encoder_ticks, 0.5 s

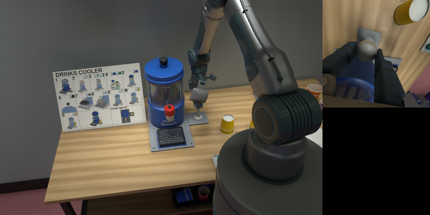R joints 2 51 105 1 30 -75, 540 -13 111, -10 1 -100, -95 29 9, 48. Torso joints 254. Base. Camera -355 441 936, 74 -22 -64, -33 -94 -6
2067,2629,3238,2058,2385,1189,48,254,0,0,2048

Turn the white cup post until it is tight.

2074,2630,3240,2154,2366,1502,39,254,0,0,2048
